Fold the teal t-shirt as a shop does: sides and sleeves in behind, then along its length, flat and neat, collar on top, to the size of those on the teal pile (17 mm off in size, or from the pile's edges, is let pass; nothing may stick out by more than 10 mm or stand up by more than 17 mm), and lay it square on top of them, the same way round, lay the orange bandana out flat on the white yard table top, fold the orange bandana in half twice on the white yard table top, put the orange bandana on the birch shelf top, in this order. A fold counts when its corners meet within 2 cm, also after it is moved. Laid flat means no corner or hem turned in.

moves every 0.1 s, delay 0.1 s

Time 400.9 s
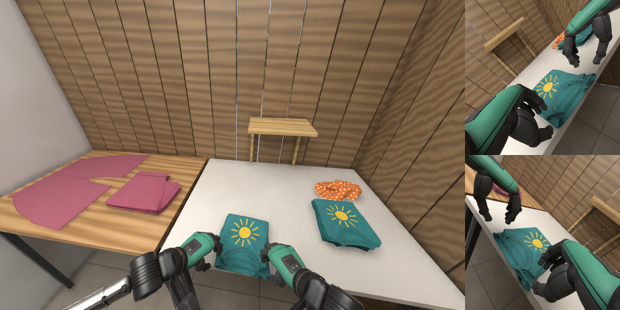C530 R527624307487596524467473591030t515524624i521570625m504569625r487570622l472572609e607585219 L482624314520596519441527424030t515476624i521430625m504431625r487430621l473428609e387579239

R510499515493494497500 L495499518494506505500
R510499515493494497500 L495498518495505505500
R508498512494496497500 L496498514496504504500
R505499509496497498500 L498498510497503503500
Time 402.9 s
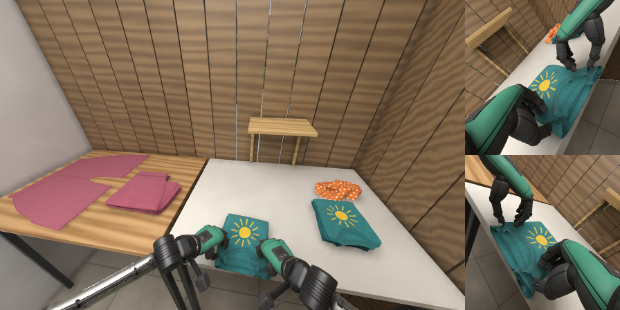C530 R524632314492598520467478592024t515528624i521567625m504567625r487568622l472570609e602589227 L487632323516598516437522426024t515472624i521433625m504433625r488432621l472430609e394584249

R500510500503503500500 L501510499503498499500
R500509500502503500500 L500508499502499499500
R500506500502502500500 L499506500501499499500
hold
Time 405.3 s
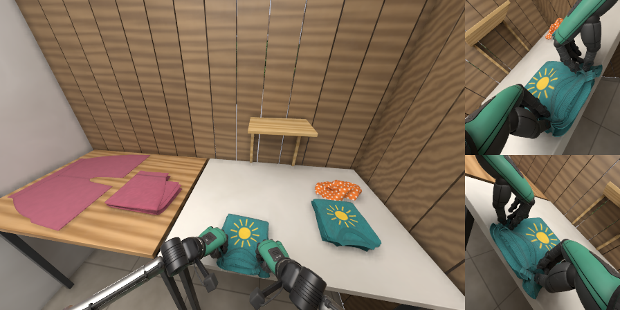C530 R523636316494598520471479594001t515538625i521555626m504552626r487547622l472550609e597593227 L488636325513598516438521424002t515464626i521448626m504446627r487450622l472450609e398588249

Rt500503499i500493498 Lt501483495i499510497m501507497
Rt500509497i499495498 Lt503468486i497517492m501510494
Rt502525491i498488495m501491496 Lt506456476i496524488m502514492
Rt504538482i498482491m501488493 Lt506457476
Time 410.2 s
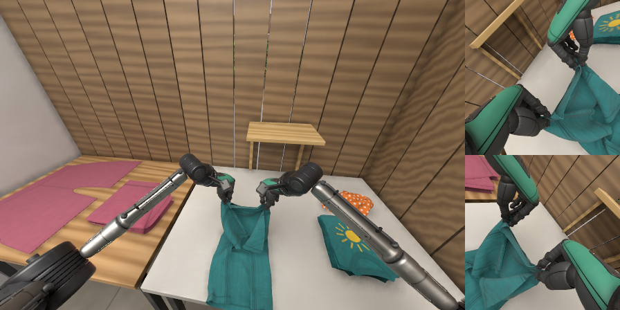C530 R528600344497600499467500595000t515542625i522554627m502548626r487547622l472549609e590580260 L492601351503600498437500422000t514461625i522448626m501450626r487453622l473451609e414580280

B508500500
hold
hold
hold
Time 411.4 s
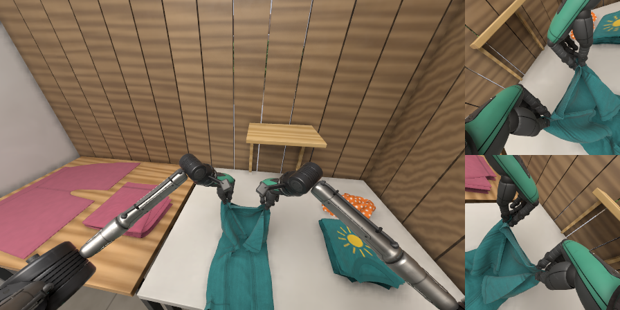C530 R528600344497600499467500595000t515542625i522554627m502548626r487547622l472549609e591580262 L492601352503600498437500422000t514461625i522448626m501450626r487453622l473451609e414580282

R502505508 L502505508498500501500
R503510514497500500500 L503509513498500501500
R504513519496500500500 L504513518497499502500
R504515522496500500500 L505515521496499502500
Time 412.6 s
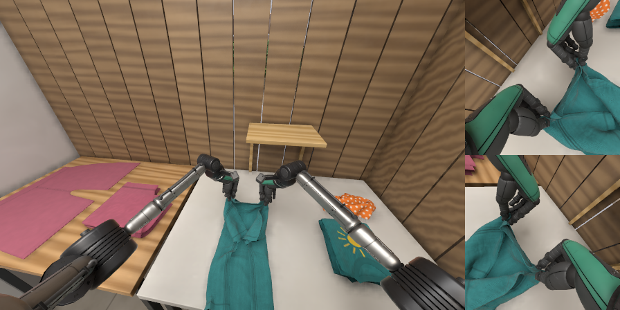C530 R532617364496599483467515593000t515542625i522554627m502548626r487547622l472549609e578576273 L496618371499598483439486422000t514461625i522448626m501450626r487453622l473451609e432576292

R503521516497501501500 L502520516497498501500
R503521513497501500500 L502520513497499501500
R502520510497500500500 L502519510497500501500
R501518508498500499500 L501517508
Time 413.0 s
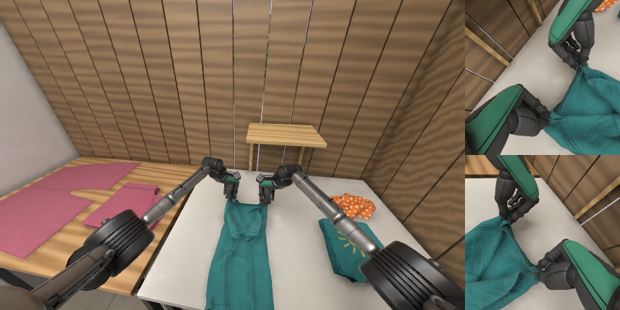C530 R533626370495597478467519593000t515542625i522554627m502548626r487547622l472549609e570573278 L497626377498597477440480422000t514461625i522448626m501450626r487453622l473451609e441573296

R501516505498500499500 L501514506499500501500
R501512503 L500511504
R501509502499500499500 L500508503500500501500
hold
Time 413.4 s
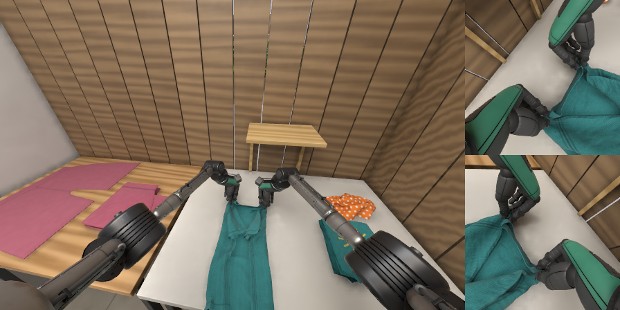C530 R534632372495597475467522592000t515542625i522554627m502548626r487547622l472549609e564570281 L497632379497597475440478423000t514461625i522448626m501450626r487453622l473451609e447570298

hold
hold
hold
R500501500501500500500t505536480i497478489m503490494r500501500l500502500 L500501500t506463480i497522489m503510494r500498500l499498500
R500502500502500501500t502517491i498491496m502500497r500508500l499507500 L500503500501500499500t503481491i499506497m503501497r499492501l499494500
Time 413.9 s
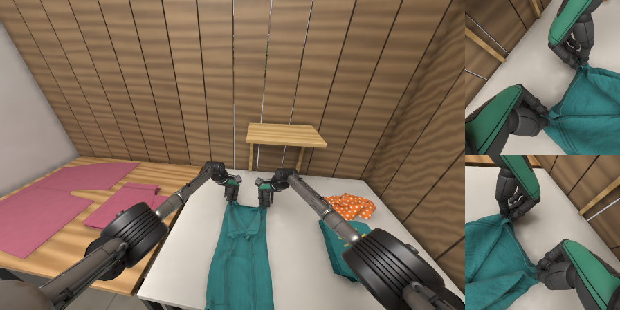C530 R534633373496597475467522592000t515542625i522554627m502548626r487547622l472549609e563569282 L497633379497597475440478423000t514461625i522448626m501450626r487453622l473451609e449569298

R500503500502500501500t500495498i499507499m501512500r499514500l499517501 L500503500502500499500t501503498i499492499m502490500r500488501l499486501
R500503500502500500500t500486500i499511499m502515500r500516500l500513500 L500502500503500499500t501511500i499491499m501487500r500485500l500484501
R500502501503500500500t500484501i500511499m502515500 L500502501t501514500i499486499m501487500l501489500
R500502501m501509499r501506500l501505499 L500502501502499499500i500490500m501492500r500493499l501494499
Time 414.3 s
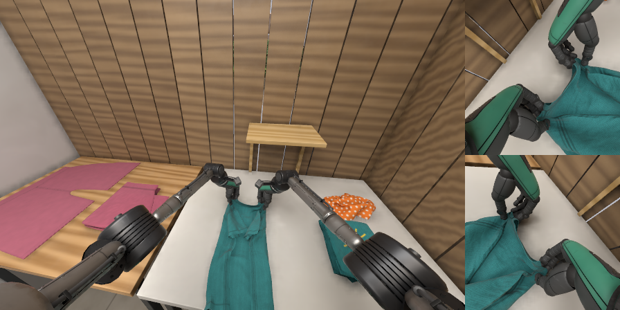C530 R534634373495597478467519592012t515535624i521562625m503561626r487562622l472563610e564571281 L497634379498598478440481422011t515466624i521441625m503439625r487439622l472436610e447571297

R501501502502501501500t500496500i500502500m500503500 L501501502502499498500t500504500i500495500m501497500
R500501503502501501500i500499500m500499500 L501501502502500498500i500500501r500498500l500498500
R501501504503500500500t500501500 L500501504502500499500i500501500m500501500
R501501505503500500500 L500502505502500499500t500499500i500501500
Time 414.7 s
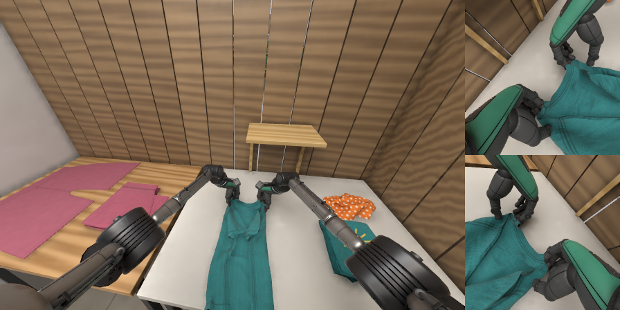C530 R534635374494598481468516593023t515527624i521566625m504566625r488566622l472567609e565572280 L498635380500598480440484421024t515473624i521434626m504434625r487434621l472432609e447572297

R502501506503500500500 L501501506503500499500
R502501507 L501500506503500499500
R502500507504500501500 L500500507503500499500
R502499507505500501500 L500500507504500498500
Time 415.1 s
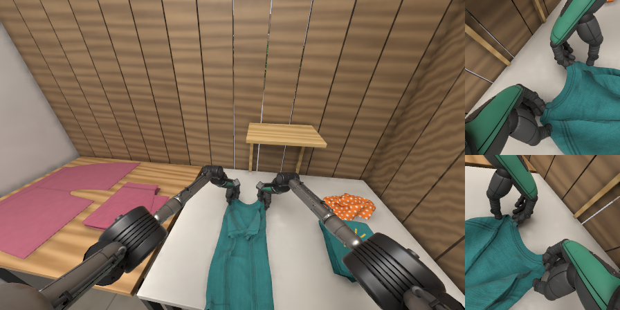C530 R535635377494599484468513594022t515528624i521565625m504565625r488566622l472568609e563571281 L498635383501599484440488421023t515472624i521434625m504434625r487434621l472432609e448571297

R502500507506500500500 L500499507506500497500
R502499508507500500500 L500499507507500497500
R502499507507500501500 L499499506507500497500
R502498505507500501500 L500499504506500498500
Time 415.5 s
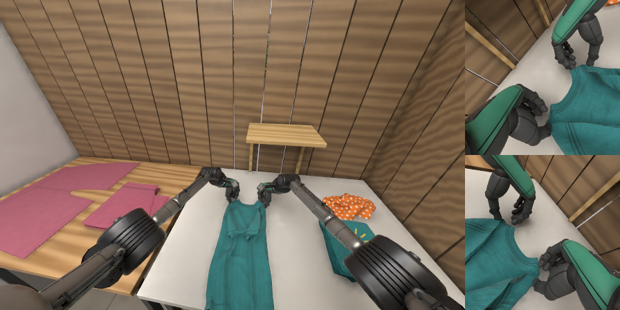C530 R535635380494600493468504595022t515528624i521565625m504565625r488566622l472568609e564572280 L498635386505600492440496420022t515472624i521434625m504434625r487434621l472432609e447572296

R502496502506498500500 L500496502505502499500
R501494499504496499500 L499493500504504500500
R501488498503494499500 L498487498503506500500
R500483496502494499500 L498483497502506500500
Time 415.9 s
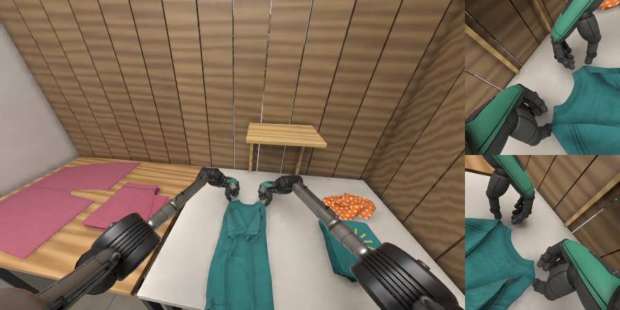C530 R536633381494600500464498593022t515528624i521565625m504565625r488566622l472568609e567574278 L497633387506600498437502422022t515472624i521434625m504434625r487434621l472432609e444575295

R501482496501495499500 L498483497502505500500
R501486496501496499500 L499486496501504501500
R500492498 L499492497
R500497499 L500496499500501500500
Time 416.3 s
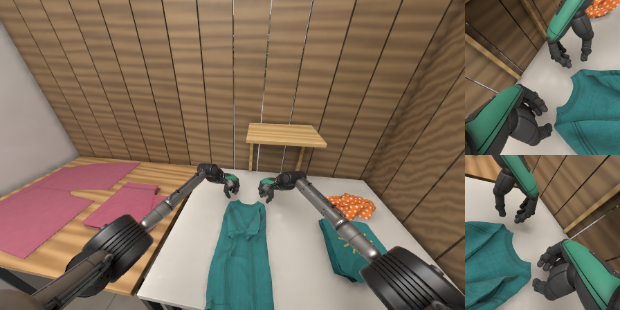C530 R536627380495600502458496591022t515528624i521565625m504565625r488566622l472568609e571575277 L497627386505600500432503427022t515472624i521434625m504434625r487434621l472432609e440575294

R500499500
L500500500
hold
R500499496500499500500 L499499497500501500500
R498498490500498500500 L498498492500502500500
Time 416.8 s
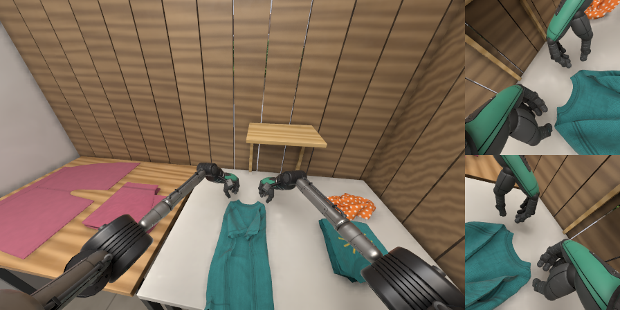C530 R536627380495600502458496591022t515528624i521565625m504565625r488566622l472568609e571575276 L497627386505600500432504427022t515472624i521434625m504434625r487434621l472432609e440575294

R497496481500496500500 L496496483500504500500
R495495471500494500500e523511482 L494495475500506500500
R494494463500491500500 L493494468500508500500
R493494457500490500500 L493494464500510500500e469509485
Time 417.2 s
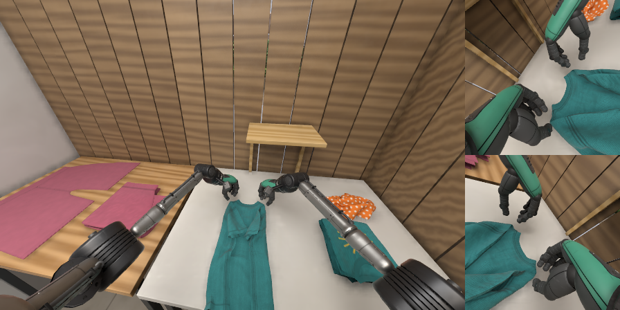C530 R535626373495600502453496588022t515528624i521565625m504565625r488566622l472568609e577578272 L495626380505600501428504430022t515472624i521434625m504434625r487434621l472432609e434578291

R493495453499489500500 L492494461500511500500
R493495452499489500500 L492495460499511501500
R492495453500489500500 L492496461499511501500
R492497454500489500500 L493497462499512500500
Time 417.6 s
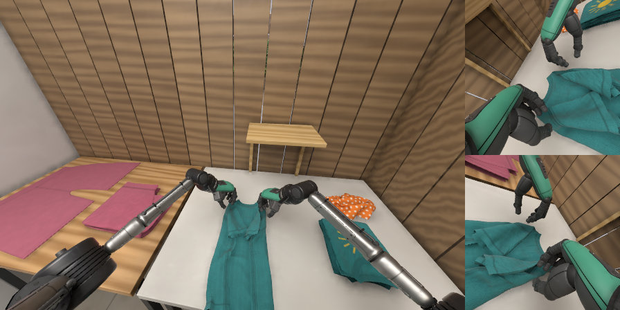C530 R533624355496600502441496581022t515528624i521565625m504565625r488566622l472568609e588583261 L492623365504600501419504441022t515472624i521434625m504434625r487434621l472432609e421582284

R493498454499489500500 L493499462500512500500
R493499454499489500500 L494499462500511500500
R492500453499489499500 L494500462499511500500
R491501451499488500500 L494501461499511500500
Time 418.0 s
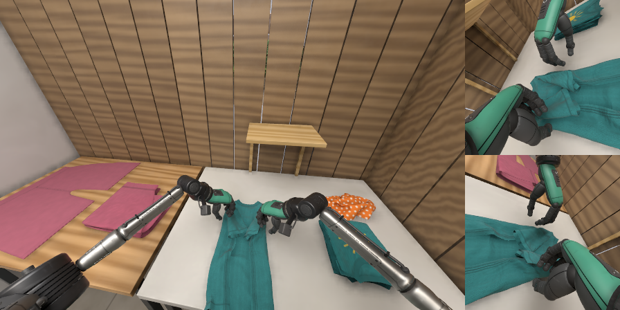C530 R530623337496600502430496571022t515528624i521565625m504565625r488566622l472568609e596585251 L490623350504600501411504455022t515472624i521434625m504434625r487434621l472432609e412583277

R491502449499488500500 L494503460499511501500
R491503448500489500500 L495504459500511501500
R490505448500489500500 L495505460500511500500
R490506450500489500500 L495506461500511500500
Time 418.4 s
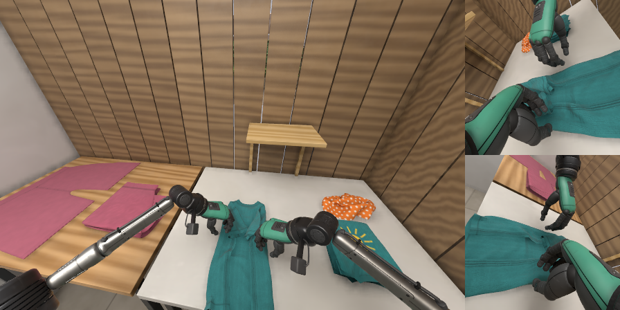C530 R526624316497600501419497559022t515528624i521565625m504565625r488566622l472568609e603584240 L487624334503600500405503469022t515472624i521434625m504434625r487434621l472432609e404583269

R491507454499489500500 L496507464499511500500
R491507460499489500500 L497507468499511500500
R493508469500489499500 L498508474500511500500
R495509477500489499500 L499509481500511501500
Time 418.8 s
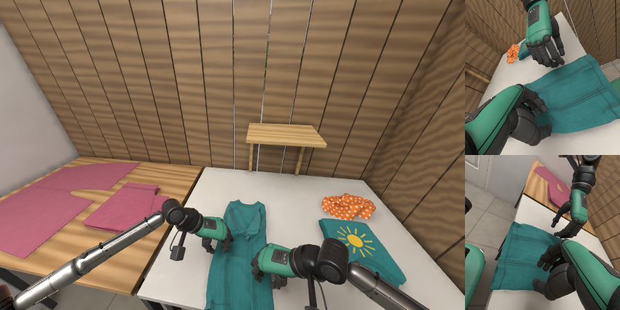C530 R522626298497600501411497546022t515528624i521565625m504565625r488566622l472568609e608583232 L486626319503600500401503484022t515472624i521434625m504434625r487434621l472432609e397581263

R496509485500490500500 L499510487500510501500
R497510491500491500500 L500509491500509500500
R498510494500492500500 L500510494500508500500
R499509496500493500500 L500509496499507500500
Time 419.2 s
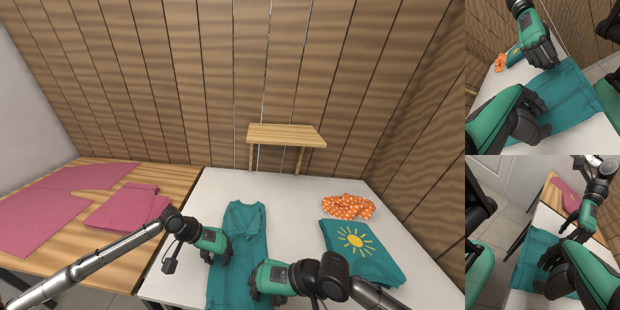C530 R521630290498600501405498533022t515528624i521565625m504565625r488566622l472568609e608582230 L486630313502600501400502498022t515472624i521434625m504434625r487434621l472432609e396581262

R499508498500495500500 L500508498500505500500
R499506499500496500500 L500506499500504500500
R500504500 L500504499
R500501500
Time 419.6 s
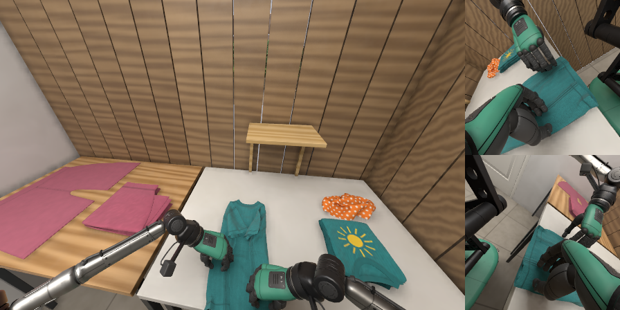C530 R520634289498600501403498525022t515528624i521565625m504565625r488566622l472568609e608583230 L486634312502600500400502506022t515472624i521434625m504434625r487434621l472432609e397582262

hold
hold
R500501500 L500501500
R500503500 L500503500
R500505500 L500505500
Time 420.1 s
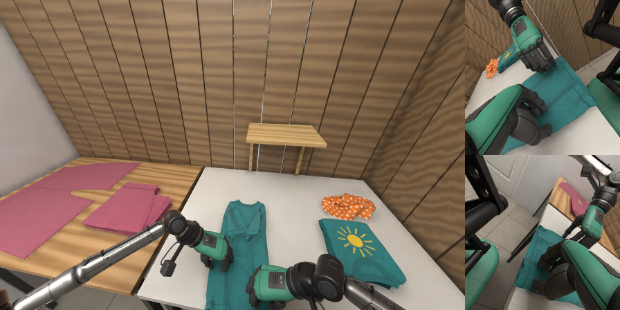C530 R520634289498600501403498524022t515528624i521565625m504565625r488566622l472568609e608583230 L486634312502600500400502507022t515472624i521434625m504434625r487434621l472432609e397582262

R500506500 L500506500
R500506500 L500505500
R500504500 L500504500
R500502500 L500502500
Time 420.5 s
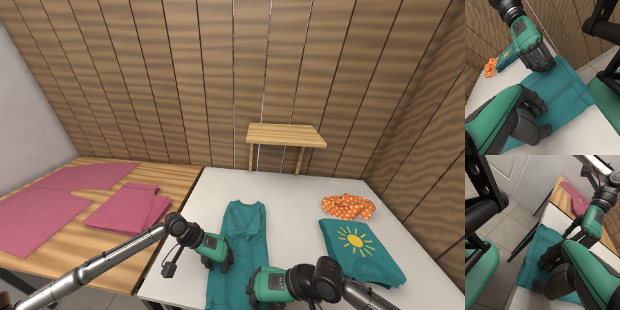C530 R520636289498600501403498524022t515528624i521565625m504565625r488566622l472568609e607583230 L486636312502600500400502507022t515472624i521434625m504434625r487434621l472432609e398583262

hold
hold
hold
R498500500 L501500500
R497500500 L503500499
